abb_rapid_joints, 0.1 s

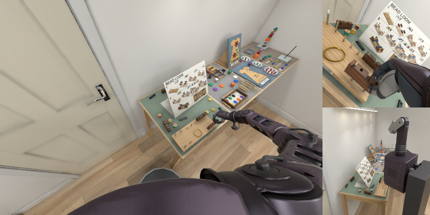R joints 23 66 -56 60 135 -35 -81, 416 -438 85, 1 5 -100, 86 51 3, 13, tips 13 24 104, 20 50 105, 6 49 105, -9 36 47, -18 35 43. Torso joints 838. Base. Head -8 55. Camera 122 -14 749, 57 -8 -82, -14 -99 0
MoveAbsJ [22.8,66.1,-56.0,60.4,135.1,-34.5,-80.6], vmax, fine, tool0;
g_MoveTo 13.0;
Set_thumb [13.0,23.6,104.4];
Set_index [20.4,49.8,105.3];
Set_middle [5.8,48.6,104.7];
Set_ring [-8.8,35.7,47.0];
Set_little [-18.4,34.9,42.5];
Set_torso [838.4];
Set_base [0.0,0.0,0.0];
Set_head [-8.1,55.0];

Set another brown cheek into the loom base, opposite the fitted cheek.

MoveAbsJ [22.7,64.8,-55.6,58.5,135.2,-35.0,-81.8], vmax, fine, tool0;
g_MoveTo 0.1;
Set_thumb [14.1,42.7,98.3];
Set_index [19.3,42.8,103.2];
Set_middle [4.4,39.1,100.2];
Set_ring [-9.0,35.9,47.0];
Set_little [-18.1,34.9,42.5];
Set_head [-8.2,54.9];
